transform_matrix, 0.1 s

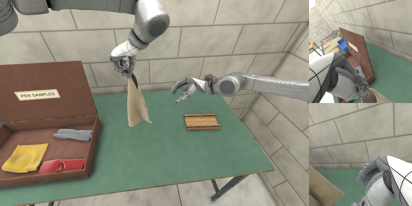R 613 -171 1093, 0 74 -67, 100 1 0, 49, tips 13 18 134, 25 84 135, 7 83 135, -11 43 71. L 621 38 1224, 13 -4 -99, -25 -97 0, 0, tips 17 -43 135, 26 -54 136, 5 -48 134, -11 -46 60. Base. Camera 135 -11 1511, 72 -9 -69, -12 -99 0
right matrix: -0.004 1.000 -0.005 0.613 0.668 0.006 0.744 -0.171 0.744 0.000 -0.668 1.093; gripper: 0.049; thumb: 0.013 0.018 0.134; index: 0.025 0.084 0.135; middle: 0.007 0.083 0.135; ring: -0.011 0.043 0.071
left matrix: 0.959 -0.248 0.134 0.621 -0.246 -0.969 -0.036 0.038 0.139 0.001 -0.990 1.224; gripper: 0.000; thumb: 0.017 -0.043 0.135; index: 0.026 -0.054 0.136; middle: 0.005 -0.048 0.134; ring: -0.011 -0.046 0.060
base: 0.000 0.000 0.000

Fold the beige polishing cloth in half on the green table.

right matrix: -0.004 1.000 -0.005 0.613 0.669 0.006 0.744 -0.171 0.744 0.000 -0.669 1.093; thumb: 0.013 0.017 0.134; index: 0.026 0.083 0.136
left matrix: 0.960 -0.247 0.135 0.621 -0.244 -0.969 -0.036 0.038 0.140 0.002 -0.990 1.224; thumb: 0.020 -0.066 0.125; index: 0.023 -0.043 0.131; middle: 0.005 -0.042 0.130
